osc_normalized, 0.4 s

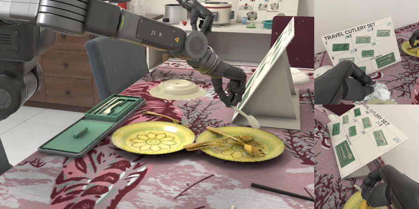R 638 -239 845, 18 10 -98, 86 47 21, 0, tips 15 42 123, 24 54 125, 6 54 124, -10 43 57, -22 41 52. L 580 152 954, -13 -41 -90, -95 30 0, 0, tips 19 -40 125, 26 -51 126, 6 -43 123, -10 -43 56, -22 -42 51. Base. Camera 479 -1302 1197, -3 95 -32, 100 3 -1

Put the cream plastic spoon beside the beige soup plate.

[-0.001, 0.000, 0.015, 0.000, 0.000, 0.000, 1.00, 0.000, 0.000, 0.000, 0.000, 0.000, 0.000, 0.000, 0.000, 0.000, 0.000, 0.000, 0.000, -0.003, 0.005, -0.009, 0.000, 0.000, 0.000, 0.000, 0.000, 0.000, 1.00, 0.000, 0.000, 0.000, 0.000, 0.000, 0.000, 0.000, 0.000, 0.000, 0.000, 0.000, 0.000, 0.000, 0.000, 0.000, 0.000, 0.000, 0.000]
